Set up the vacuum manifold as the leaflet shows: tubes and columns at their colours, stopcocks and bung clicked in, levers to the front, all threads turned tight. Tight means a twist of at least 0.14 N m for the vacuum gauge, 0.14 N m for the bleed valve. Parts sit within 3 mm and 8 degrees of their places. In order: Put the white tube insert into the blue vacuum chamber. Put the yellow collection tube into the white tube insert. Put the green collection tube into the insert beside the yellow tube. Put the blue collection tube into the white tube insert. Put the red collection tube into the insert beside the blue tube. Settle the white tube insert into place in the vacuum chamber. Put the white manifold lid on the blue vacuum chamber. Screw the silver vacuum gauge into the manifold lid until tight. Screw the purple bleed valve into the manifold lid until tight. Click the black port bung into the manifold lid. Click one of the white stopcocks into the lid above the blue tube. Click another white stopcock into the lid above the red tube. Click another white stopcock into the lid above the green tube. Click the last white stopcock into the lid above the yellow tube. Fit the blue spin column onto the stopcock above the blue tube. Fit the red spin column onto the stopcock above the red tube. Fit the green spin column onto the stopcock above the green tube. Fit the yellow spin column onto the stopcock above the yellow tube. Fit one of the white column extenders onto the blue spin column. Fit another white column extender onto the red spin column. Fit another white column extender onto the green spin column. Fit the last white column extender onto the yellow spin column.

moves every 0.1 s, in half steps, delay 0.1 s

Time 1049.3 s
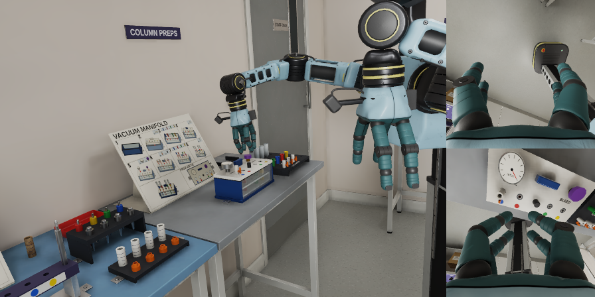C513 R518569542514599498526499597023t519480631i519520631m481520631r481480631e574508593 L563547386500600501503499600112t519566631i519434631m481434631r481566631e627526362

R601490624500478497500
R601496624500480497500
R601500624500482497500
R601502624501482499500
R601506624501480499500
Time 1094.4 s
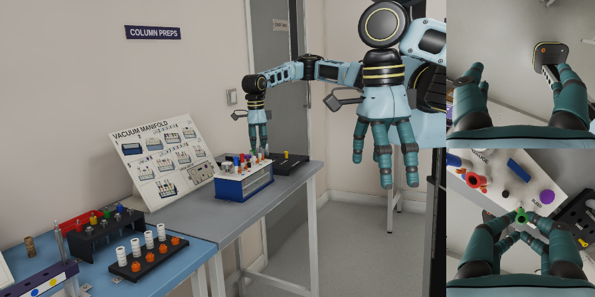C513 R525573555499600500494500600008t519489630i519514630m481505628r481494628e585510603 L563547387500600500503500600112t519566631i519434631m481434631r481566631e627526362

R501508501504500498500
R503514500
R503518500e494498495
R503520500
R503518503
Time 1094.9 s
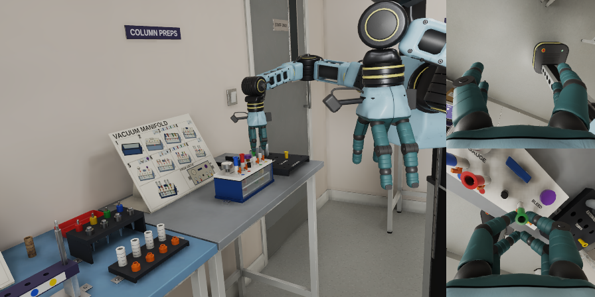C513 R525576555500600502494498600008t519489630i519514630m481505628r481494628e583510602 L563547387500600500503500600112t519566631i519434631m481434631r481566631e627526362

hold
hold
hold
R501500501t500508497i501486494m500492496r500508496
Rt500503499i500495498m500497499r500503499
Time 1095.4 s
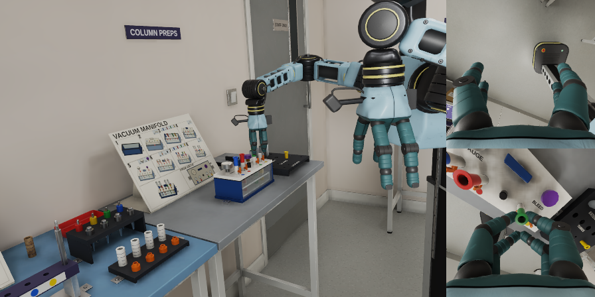C513 R525578555500600502494498600008t519489630i519514630m481505628r481494628e583510602 L563547387500600500503500600112t519566631i519434631m481434631r481566631e627526362

R501498501t500499500i500501500m500501500r500499500
Rt500497500i500503500m500503500r500497500
Rt500495500i500505500m500505500r500495500
Rt500492500i500507500m500510501r500491501
Rt500494500i500504500m500510502r500491502
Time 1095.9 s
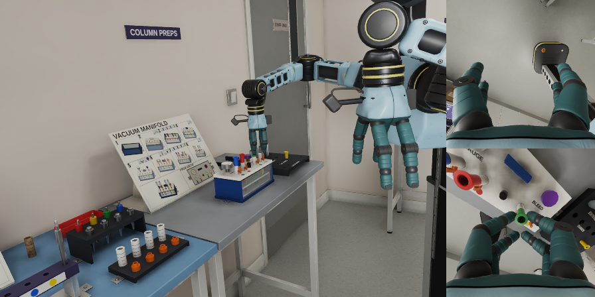C513 R525578555500600502494498600019t519483631i519519631m481511629r481488629e583510602 L563547387500600500503500600112t519566631i519434631m481434631r481566631e627526362

R503496500i500501500m500508502r500493502
R503478500m500505501r500495501
R506460503m500503501r500497501
R521456516
R544468535500498500500
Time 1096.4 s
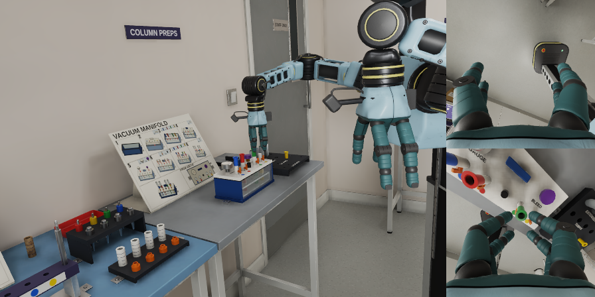C513 R526573555500600502494498600024t519480631i519520631m481519631r481480631e585509603 L563547387500600500503500600112t519566631i519434631m481434631r481566631e627526362

R575490560500496500500m500501500
R603512582499492499500
R616530599499492499500
R618540609499492499500
R605544619500494497500
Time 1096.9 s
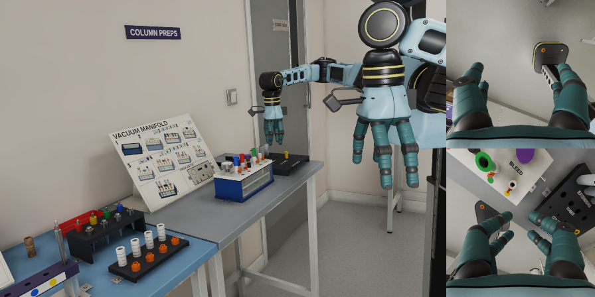C513 R546575572499600501490499599024t519480631i519520631m481520631r481480631e610519615 L563547387500600500503500600112t519566631i519434631m481434631r481566631e627526362

R592546628500494497500
R572546641500494497500e632564497
R556548647501492499500e606556487
R541550652501492499500e577538486
R530556646501492499500e552528487
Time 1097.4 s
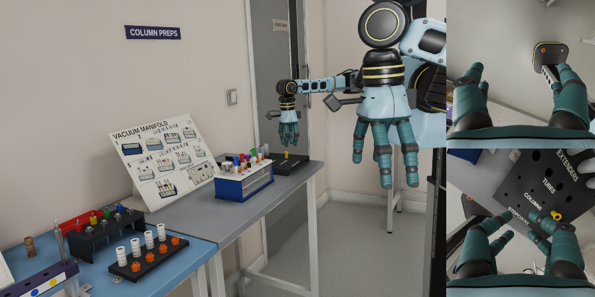C513 R561585602499600499485501599024t519480631i519520631m481520631r481480631e637532615 L563547387500600500503500600112t519566631i519434631m481434631r481566631e627526362

R522560619
R516564584
R509560546503498500500
R507552519
R503532506
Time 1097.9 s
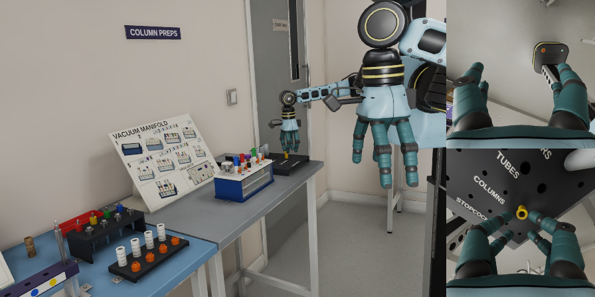C513 R564598619500600499482501598024t519480631i519520631m481520631r481480631e640533614 L563547387500600500503500600112t519566631i519434631m481434631r481566631e627526362

hold
hold
hold
R503500500t500504500i500496500m500496500r500505500
R503502500
Ri500496500m500496500r500505500
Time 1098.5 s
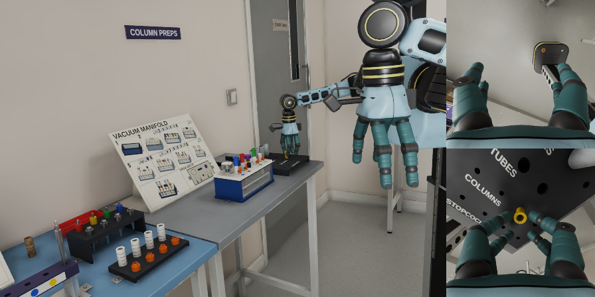C513 R564600619500600500482500598020t519482631i519518631m481518631r481482631e640533614 L563547387500600500503500600112t519566631i519434631m481434631r481566631e627526362

Rt500504500i500496500m500496500r500505500
Ri500496500m500496500r500505500
Rt500504500i500496500m500496500r500505500
Rt500504500i500496500m500496500
R500496500t500501500i500497499m500498499r500503499
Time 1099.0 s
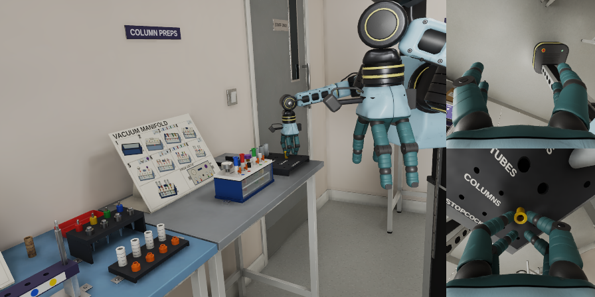C513 R564600619500600500482500598011t519487631i519514631m481512631r481490631e640533614 L563547387500600500503500600112t519566631i519434631m481434631r481566631e627526362

R501480499t500505498i500490496m500492497r500509496
R498464496t500509495i500484492m500486493r500514492
R490448478t500510495i500483492m500486493r500514493
R476442455500502500500t500511495i500483492m500488494r500512494
R458438424500504500500t500511496i500483493
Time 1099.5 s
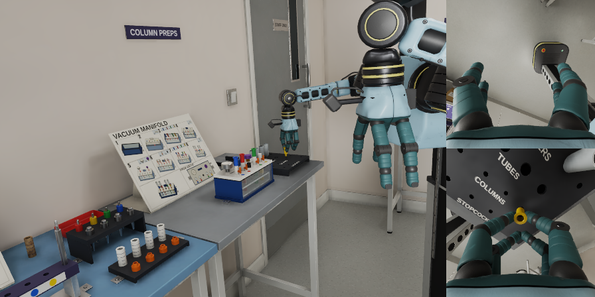C513 R563592616500600500482500598008t519488630i519512630m481507628r481496628e639532615 L563547387500600500503500600112t519566631i519434631m481434631r481566631e627526362

R442438400500506500500
R434442384500508500500
R431444379500508500500
R433448377499508499500
R433450377499508499500
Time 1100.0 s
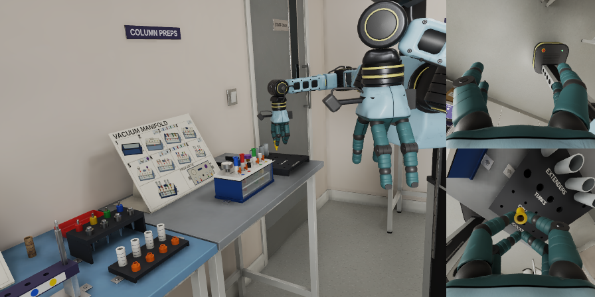C513 R548580593500600501487499599008t519488630i519512631m481507628r481496628e621524617 L563547387500600500503500600112t519566631i519434631m481434631r481566631e627526362

R431452376497510500500e386438478
R433456377499510501500
R438468390499508501500
R448482405
R464500435
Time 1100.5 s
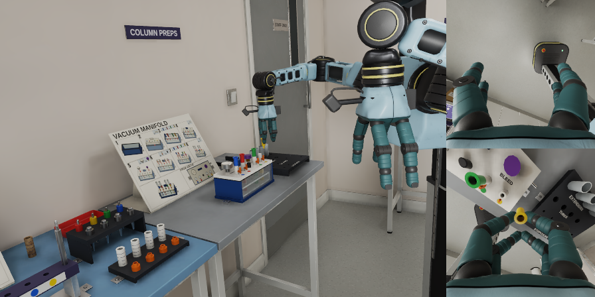C513 R534572568501600501493499600008t519488630i519512631m481507628r481496628e597512610 L563547387500600500503500600112t519566631i519434631m481434631r481566631e627526362

R481512464
R495514488
hold
hold
R501500501
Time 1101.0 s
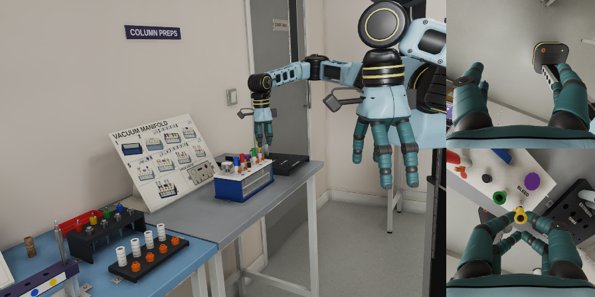C513 R531574563500600500494500600008t519488630i519512631m481507628r481496628e593511608 L563547387500600500503500600112t519566631i519434631m481434631r481566631e627526362

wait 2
R501502501500500503500
R501506501502500504500
R503512503
R501518501503500503500
R501520501
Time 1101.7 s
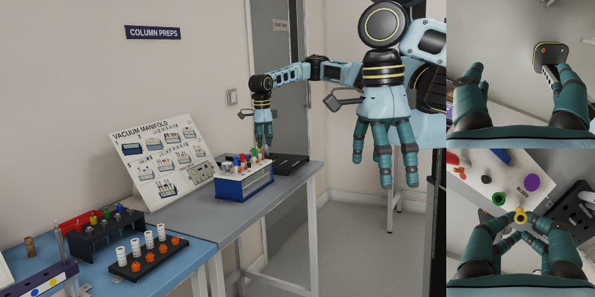C513 R531575563498600501494499600008t519488630i519512631m481507628r481496628e593512608 L563547387500600500503500600112t519566631i519434631m481434631r481566631e627526362

R503518500
hold
hold
R501502501
hold
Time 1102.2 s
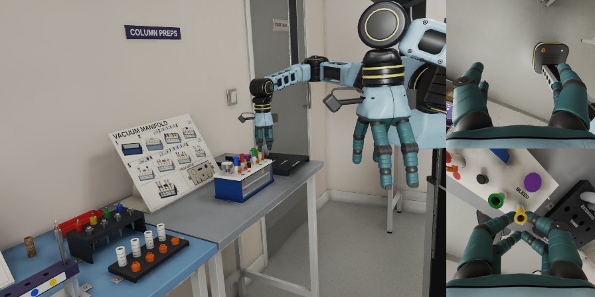C513 R531578563498600502494498600008t519488630i519512631m481507628r481496628e593512608 L563547387500600500503500600112t519566631i519434631m481434631r481566631e627526362

hold
R501500501t500508497i500486494m500491496r500509496
R501498501t500503499i500495498m500497499r500503499
Rt500499500i500501500m500501500r500499500
Rt500497500i500503500m500503500r500497500
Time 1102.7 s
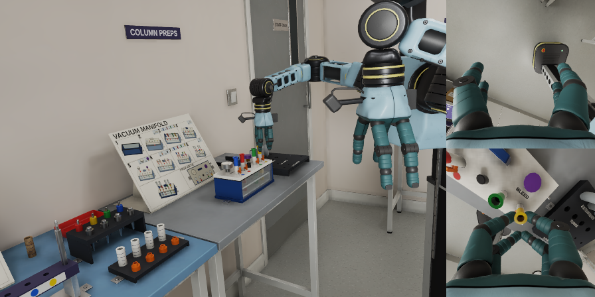C513 R531578563498600502494498600010t519487630i519513631m481508629r481495629e593512608 L563547387500600500503500600112t519566631i519434631m481434631r481566631e627526362

Rt500495500i500505500m500505500r500495500
Rt500490500i500509500m500511501r500487501
Rt500493501m500511502r500487502
R503496500i500505500r500489501
R503474500m500505501r500494501
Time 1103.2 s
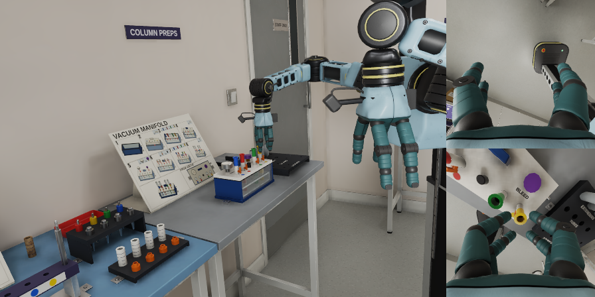C513 R531578563498600502494498600028t519478631i519522631m481519630r481481630e593512608 L563547387500600500503500600112t519566631i519434631m481434631r481566631e627526362

R503448506r500496501
R507422528m500502500e523478507
R512408559499498499500e538486515
R518416597499496499500e558500525
R525436630500494497500
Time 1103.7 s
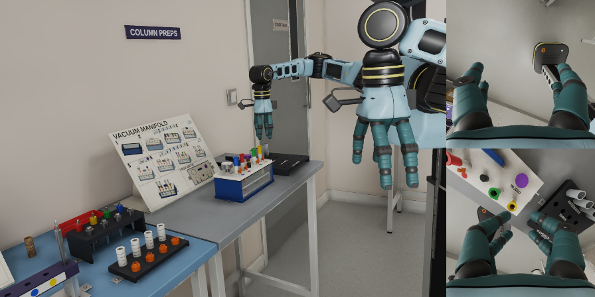C513 R533562571498600501492499600029t519478631i519523631m481522631r481478631e599510611 L563547386500600500503500600112t519566631i519434631m481434631r481566631e627526362

R526462653500494497500
R528480663501494499500
R530496664501494499500
R531510663501494499500
R531532657503494497500
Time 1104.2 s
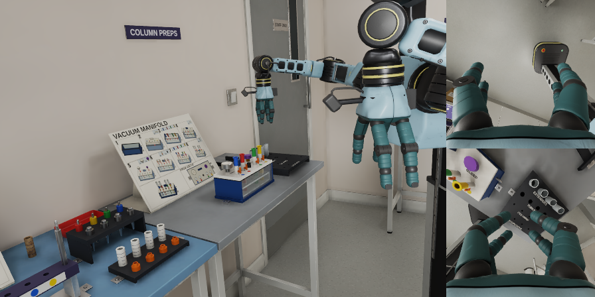C513 R538558605498600500488500599029t519478631i519523631m481522631r481478631e614518616 L563547387500600500503500600112t519566631i519434631m481434631r481566631e627526362

R529556650503492497500
R525588630
R521616605501494499500
R515632570503494500500
R511630542
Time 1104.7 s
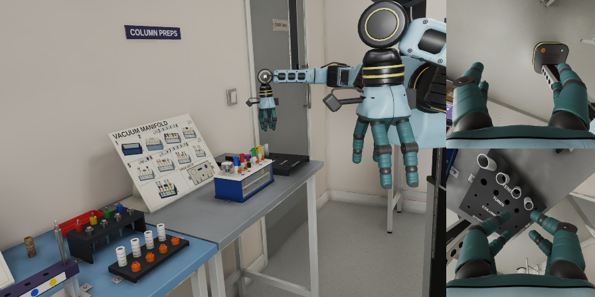C513 R543577631500600499483501599029t519478631i519523631m481522631r481478631e618523617 L563547387500600500503500600112t519566631i519434631m481434631r481566631e627526362

R508604518
R505572507
R504538501
hold
hold
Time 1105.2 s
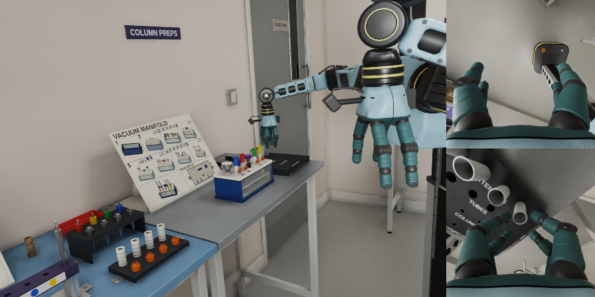C513 R544592633500600500482500598029t519478631i519523631m481522631r481478631e618524617 L563547387500600500503500600112t519566631i519434631m481434631r481566631e627526362

hold
hold
R501502499t500506500i500489500m500490500r500505500
hold
Rt500506500i500495500m500496500r500505500
R504500498t500501500m500496500r500505500
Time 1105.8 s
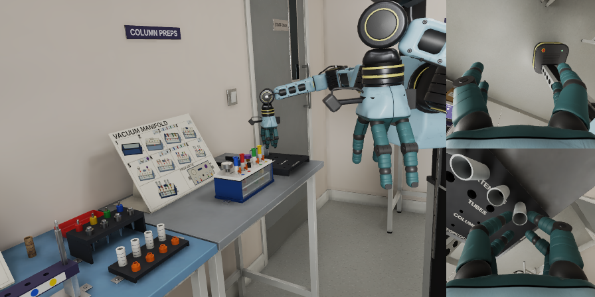C513 R544593633500600500482500598018t519482632i519516632m481515631r481482631e618524617 L563547387500600500503500600112t519566631i519434631m481434631r481566631e627526362

Ri500500499r500505500
R503500500t500504499i500494498m500497499r500503499
Rt500509497i500487496m500491496r500509496
Rt500514495i500480493m500485493r500515493
Rt500514494i500479491m500485493r500515493
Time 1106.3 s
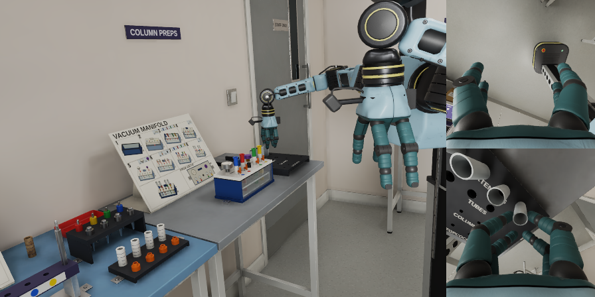C513 R544593633500600500482500598016t519484631i519516631m481506628r481492628e618524617 L563547387500600500503500600112t519566631i519434631m481434631r481566631e627526362

R501494499t500514494i500478491r500511495
R501472499
R501444499
R498404490t500513495
R495374476499502499500
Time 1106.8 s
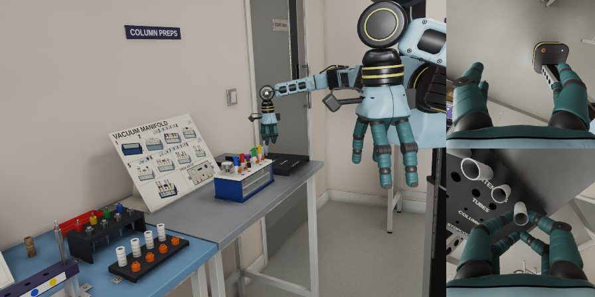C513 R544585633499600500482499598015t519485631i519516632m481505627r481493628e619524617 L563547387500600500503500600112t519566631i519434631m481434631r481566631e627526362

R486360450499504499500
R476366425
R468388395500504497500e460464491
R459412375500506497500e448458489
R454440357e444454485
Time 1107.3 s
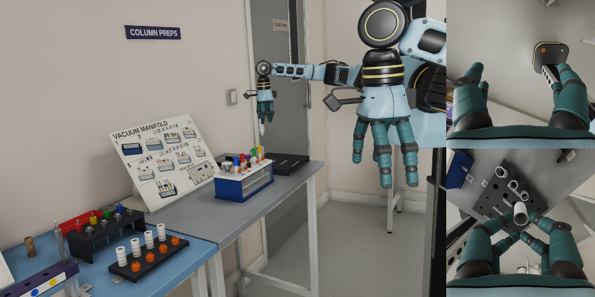C513 R538558616500600500485500599015t519485631i519516632m481505627r481493628e613518616 L563547387500600500503500600112t519566631i519434631m481434631r481566631e627526362

R451464348500506500500
R451480343
R451490343497504500500
R451494340497504500500
R449494341497504500500e409458445
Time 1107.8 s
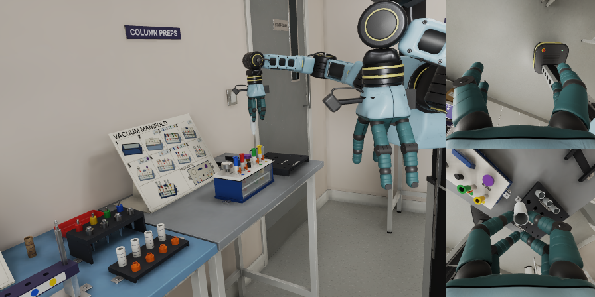C513 R526553583500600501489499599015t519485631i519516632m481505627r481493628e597509610 L563547387500600500503500600112t519566631i519434631m481434631r481566631e627526362

R451494340497504500500e409456434
R451494340497504500500
R452498341497506500500
R451502343
R454508351497504503500
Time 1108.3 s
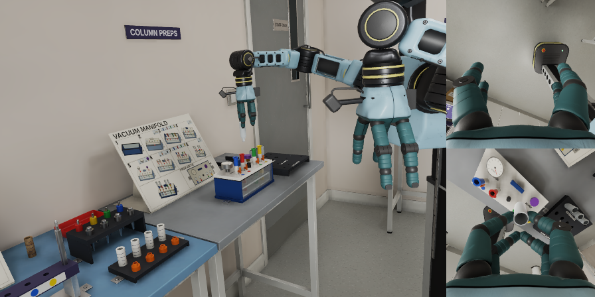C513 R515552550501600501492499600015t519485631i519516632m481505627r481493628e577501593 L563547387500600500503500600112t519566631i519434631m481434631r481566631e627526362

R461516368
R472524405
R484528446e472506459
R496522478e488502481
hold
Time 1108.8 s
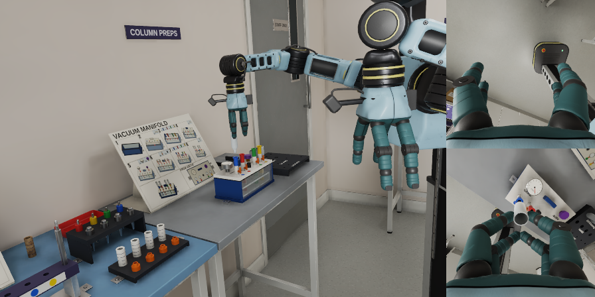C513 R508557530500600500493500600015t519485631i519516632m481505627r481493628e567502580 L563547386500600500503500600112t519566631i519434631m481434631r481566631e627526362

hold
hold
hold
R501504501504502498500
R501508501507502498500
